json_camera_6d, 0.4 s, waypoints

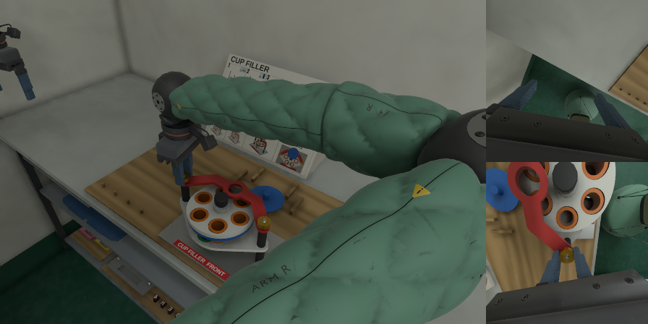R -139 33 730, -4 78 62, -40 56 -73, 25. L -641 -198 864, -4 78 62, 94 24 -24, 110. Base. Camera 647, 4 -78 -62
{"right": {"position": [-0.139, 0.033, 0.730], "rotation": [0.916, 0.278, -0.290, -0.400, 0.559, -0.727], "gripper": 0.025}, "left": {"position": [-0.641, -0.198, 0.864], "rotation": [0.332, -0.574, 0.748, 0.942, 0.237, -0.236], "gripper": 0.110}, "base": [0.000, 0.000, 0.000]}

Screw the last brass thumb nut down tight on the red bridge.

{"right": {"position": [-0.139, 0.032, 0.730], "rotation": [0.999, 0.052, -0.003, -0.035, 0.621, -0.783], "gripper": 0.035}, "left": {"position": [-0.641, -0.198, 0.864], "rotation": [0.332, -0.574, 0.748, 0.942, 0.238, -0.236], "gripper": 0.110}, "base": [0.000, 0.000, 0.000]}
